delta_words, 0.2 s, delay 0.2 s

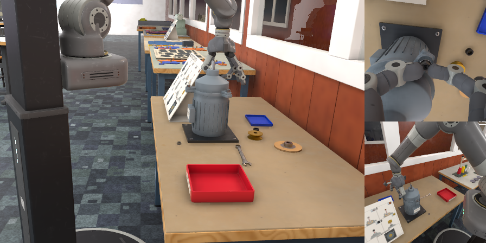R 164 274 1441, 0 100 0, 99 0 16, 6, tips 0 -15 158, 30 98 175, 0 14 160, -30 95 176. Base. Camera 488, 1 31 95, 100 -4 0

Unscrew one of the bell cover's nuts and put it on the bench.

R right 1 up 21 near 1 cw 1 close 6t500503498i500503498m500496498r500505498 B500500500
